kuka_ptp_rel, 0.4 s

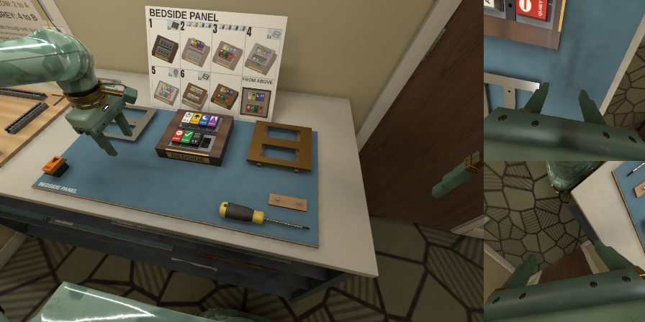R joints 129 75 -113 128 -115 109 -141, 377 -329 164, 0 1 -100, 40 92 1, 110. L joints 116 72 -115 107 121 -95 152, 449 391 89, 0 -1 -100, -100 2 0, 58. Torso joints 295. Base. Head 12 52. Camera 157 16 473, 60 13 -79, 21 -98 0

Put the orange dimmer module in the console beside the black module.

L: PTP_REL {A1 0.00, A2 12.81, A3 1.78, A4 -1.91, A5 -0.64, A6 -4.44, A7 -12.52}
